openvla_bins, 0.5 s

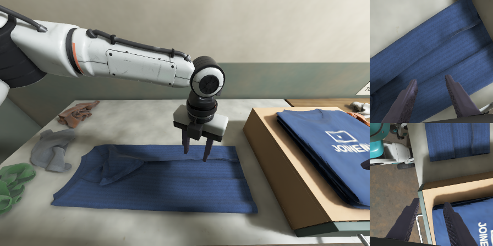R 329 94 197, 0 73 68, 30 -65 70, 49. L 37 101 411, -1 73 68, 91 29 -30, 56. Base. Head 0 43. Camera 1291, 0 -73 -68

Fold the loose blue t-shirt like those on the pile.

128 128 128 128 128 128 97 205 144 143 127 91 94 104 128 128 128 128 128
